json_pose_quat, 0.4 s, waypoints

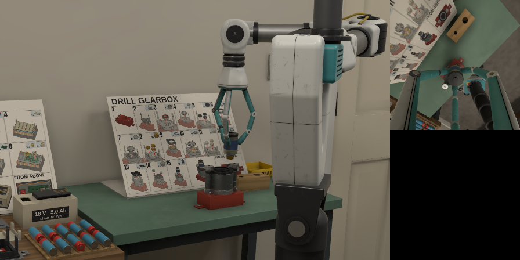R 267 -454 171, -1 -1 -100, -86 51 0, 32, tips 0 -22 198, 20 11 199, -20 11 199. Base. Camera -153 1188 500, 30 -94 -18, -95 -31 4
{"arm": {"position": [0.267, -0.454, 0.171], "rotation": [0.006, 0.495, -0.869, 0.003], "gripper": 0.032, "thumb": [0.000, -0.022, 0.198], "index": [0.020, 0.011, 0.199], "middle": [-0.020, 0.011, 0.199]}, "base": [0.000, 0.000, 0.000]}

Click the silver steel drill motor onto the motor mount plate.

{"arm": {"position": [0.282, -0.394, 0.180], "rotation": [0.002, 0.417, -0.909, 0.000], "gripper": 0.017, "thumb": [0.000, -0.009, 0.195], "index": [0.002, 0.001, 0.193], "middle": [-0.002, 0.001, 0.193]}}
